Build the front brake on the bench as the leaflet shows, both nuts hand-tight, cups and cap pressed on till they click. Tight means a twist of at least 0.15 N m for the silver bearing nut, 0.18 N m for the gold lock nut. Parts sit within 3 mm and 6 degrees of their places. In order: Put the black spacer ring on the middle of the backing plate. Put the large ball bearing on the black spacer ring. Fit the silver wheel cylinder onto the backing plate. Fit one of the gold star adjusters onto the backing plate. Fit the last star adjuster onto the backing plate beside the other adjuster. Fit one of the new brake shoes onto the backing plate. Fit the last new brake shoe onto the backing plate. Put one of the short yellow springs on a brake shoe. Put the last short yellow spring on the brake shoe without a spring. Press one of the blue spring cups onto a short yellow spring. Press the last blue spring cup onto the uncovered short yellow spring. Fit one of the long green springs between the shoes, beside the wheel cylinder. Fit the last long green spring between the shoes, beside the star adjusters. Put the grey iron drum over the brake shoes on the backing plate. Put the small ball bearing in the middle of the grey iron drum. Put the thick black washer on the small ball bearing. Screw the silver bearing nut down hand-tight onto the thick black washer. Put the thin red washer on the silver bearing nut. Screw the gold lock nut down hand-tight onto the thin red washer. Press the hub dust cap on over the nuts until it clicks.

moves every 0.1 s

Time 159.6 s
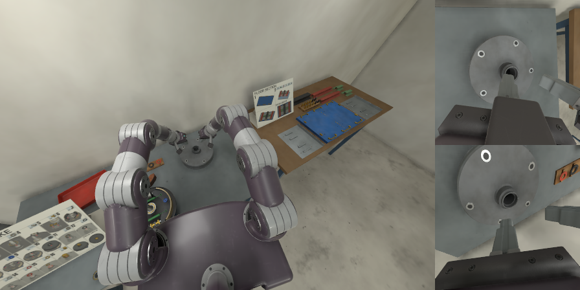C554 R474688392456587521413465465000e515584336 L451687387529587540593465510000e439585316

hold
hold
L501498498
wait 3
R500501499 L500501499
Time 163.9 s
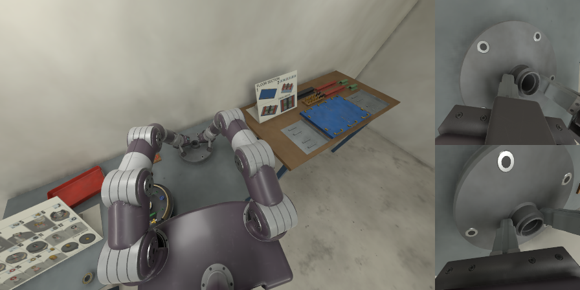C554 R473696389459589522412467466000e513589334 L455695385526589539594467512000e442590315

R492470499 L508472499
R493470500 L508471500
R492471500 L508472501
R492472501 L508473501
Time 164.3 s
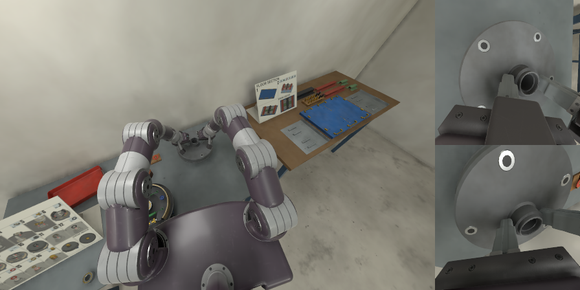C554 R473688389459589522412467466000e513583333 L455687385526589539594467512000e442584314

R492475500 L507477501
R492478500 L508480501
hold
L508487501
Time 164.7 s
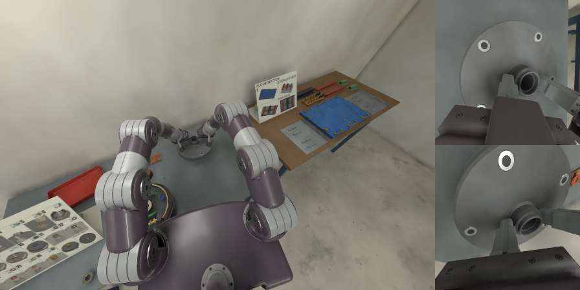C554 R473684390459588522412467466000e514579332 L455683386526589539594467512000e442581314

hold
hold
hold
R493487499
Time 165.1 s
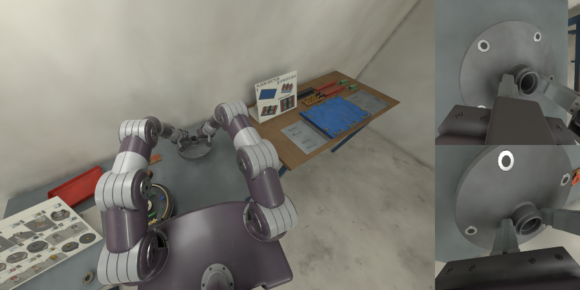C554 R473684389459589522412467466000e514579332 L455683386526589539594467512000e442581313

R493483499e500496501 L508485500e500497501
R493478500e500491502 L508479500e500491501
R492470500e500484502 L507471501e500483501
R492465499e500478501 L508466500e500478501
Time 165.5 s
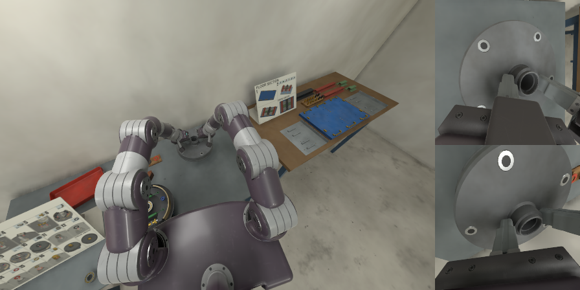C554 R473685389459588522412467466000e514580332 L455684385526589539594467512000e442581313

R492459499e500474500 L508461500e500474500
R493458499e501473500 L508459500e500473499
R493459500e500475500 L508461501e500475500
R492464500e500478501 L508466501e500478501
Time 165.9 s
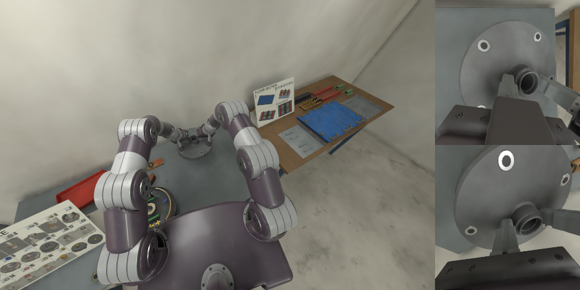C554 R473683389459588522412467466000e514577332 L455682385526589539594467512000e442578313

R492465500e500479501 L507467501e500479501
R492467500e500480501 L507468501e500480500
R492466499e500480501 L508467500e500479500
R493467499e500480501 L508468499e500480501
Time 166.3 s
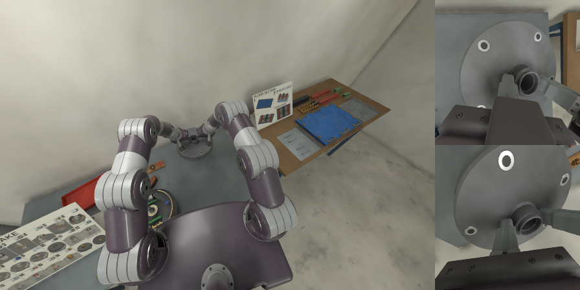C554 R473683389459588522412467466000e514578332 L455682385526589539594467512000e442579313

R493466499e500480501 L508467500e500480501
R493467499e500481501 L508469500e500481501
R493471499e500483502 L508473500e500484502
R492478499e499490503 L508480500e500490502
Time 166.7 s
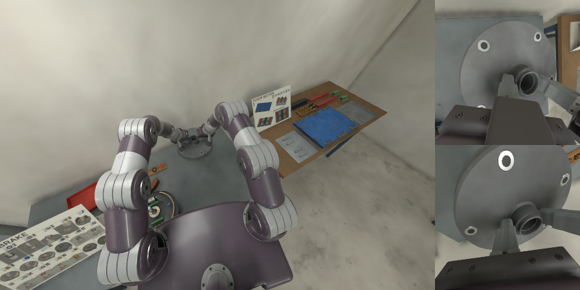C554 R473683390459588522412467466000e514579332 L455682386526588539594467512000e442580313

hold
hold
hold
hold
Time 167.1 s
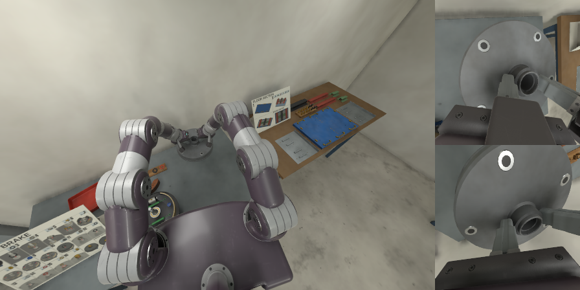C554 R473684389459589522412467466000e514579332 L455683385526589539594467512000e443580313

hold
hold
L508488500 B499500502
B497500505
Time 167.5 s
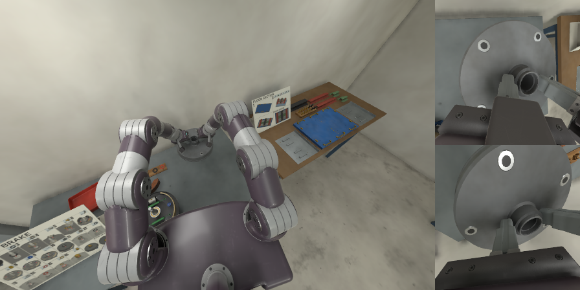C554 R473684389459589522412467466000e514579332 L455683385526589539594468512000e442580313

B495500508
B493500510
B492500512
B491500514
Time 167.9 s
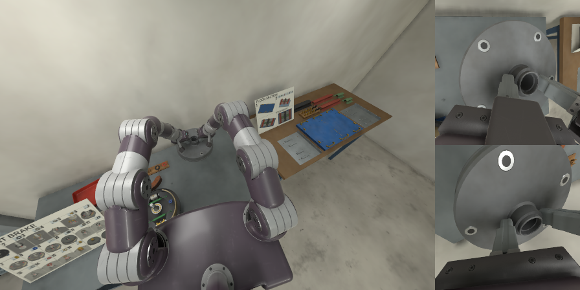C554 R473684389459589522412467466000e514579332 L455683385526589539594468512000e443580314

B491500515
B490500516
B490500517
B489500517
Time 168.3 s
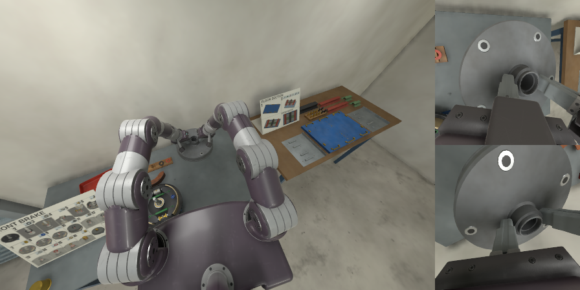C554 R473684389459589522412467466000e514579332 L455683385526589539594468512000e443580314

B489500516
B490500515
B491500514
B492500513
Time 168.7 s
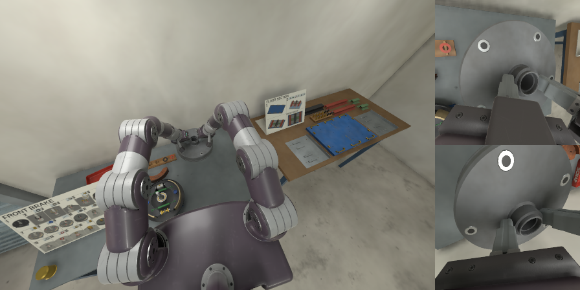C554 R473684390459589522412467466000e514579333 L455683386526589539594467512000e443580315

B493500511
R493487500 B495500508
B497500506
hold
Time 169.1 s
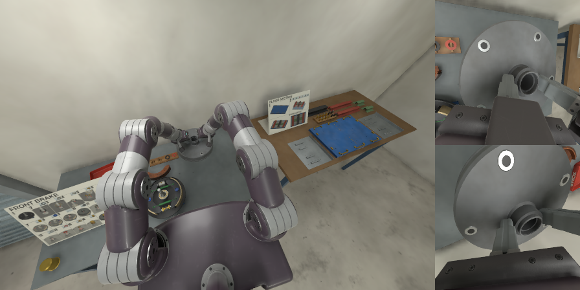C554 R473684390459588522412467466000e514579333 L455683386526589539594467512000e443580314

B497500505
B490500515
B481500530
B472500544
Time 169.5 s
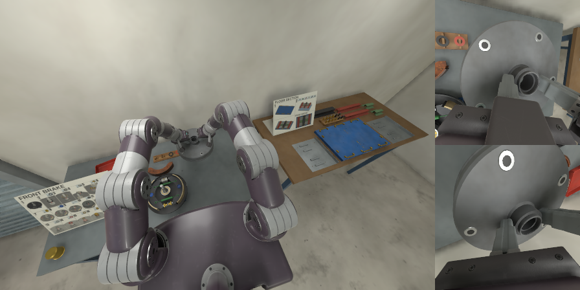C554 R473685388459588521412467466000e515579330 L455684384526589538594468512000e443580313

B464499556
B458498566
B454498572
B453498575
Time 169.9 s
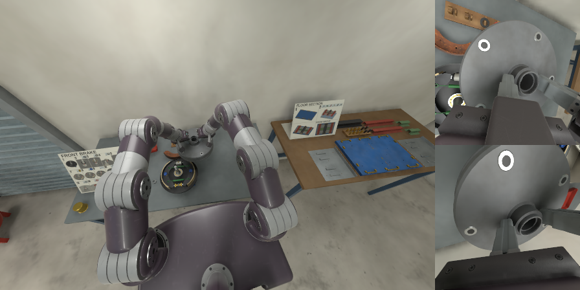C554 R474684389459589522412468466000e517579334 L455683385526588539594467512000e445580317

B454498574
B457498570
B461498562
B468499551
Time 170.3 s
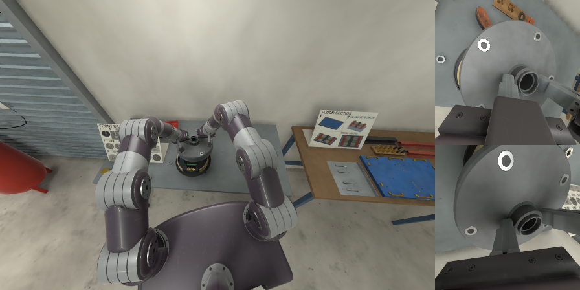C554 R473684390459589522412467466000e516579335 L455683386526588539594467511000e444580317

B475499538
B485500523
hold
hold
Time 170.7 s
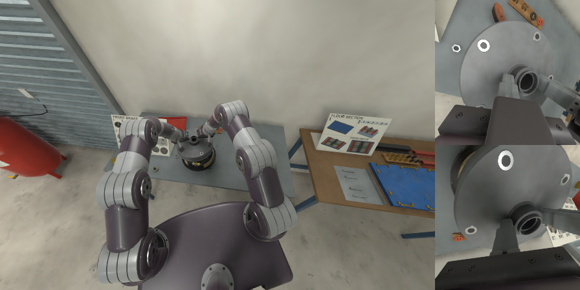C554 R473684391459588522412467466000e514580334 L455683387526588539594467512000e442581316

hold
hold
hold
hold
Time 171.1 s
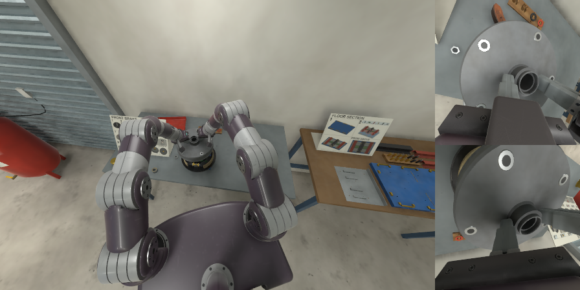C554 R473684389459588522412467466000e514579331 L455684385526589538594467512000e442580312

hold
hold
hold
hold
